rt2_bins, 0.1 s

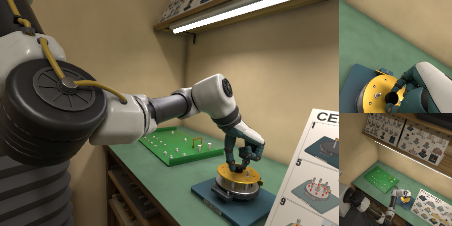R 426 -491 96, 0 0 -100, 86 -50 0, 10, tips 14 29 125, 16 64 125, 7 45 70, -10 42 62, -21 41 55. Base. Camera -58 -657 323, 74 64 -19, 66 -75 4

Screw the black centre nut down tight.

0 128 128 128 128 128 128 220 128 126 128 128 130 128 128 128 128 128 128 128 128 128 128 128 128 128
